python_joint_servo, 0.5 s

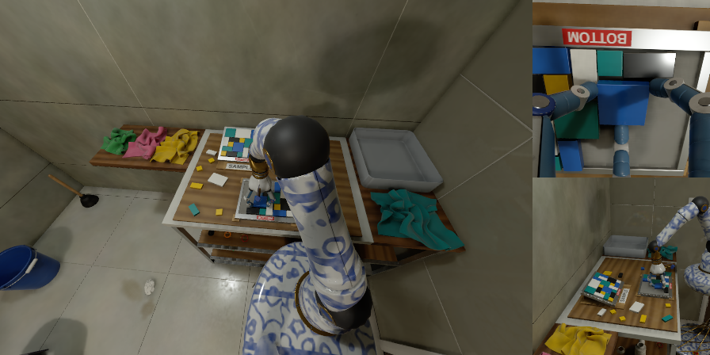R joints -45 31 -17 111 17 50 -45, 386 222 47, -17 -1 -98, 45 89 -9, 59, tips 0 -36 147, 36 20 147, -31 18 146. Torso joints 527. Base. Head 6 53. Camera 14 159 704, 60 6 -80, 11 -99 0
arm.servo_j([-0.785, 0.538, -0.296, 1.937, 0.299, 0.867, -0.789])
arm.gripper.move(0.059)
arm.move_thumb(0.000, -0.036, 0.147)
arm.move_index(0.036, 0.020, 0.147)
arm.move_middle(-0.031, 0.018, 0.146)
torso.move(0.527)
base.move(0.000, 0.000, 0.000)
head.move(0.105, 0.922)

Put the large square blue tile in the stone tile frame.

arm.gripper.move(0.071)
arm.move_thumb(0.000, -0.044, 0.147)
arm.move_index(0.043, 0.024, 0.147)
arm.move_middle(-0.038, 0.023, 0.146)
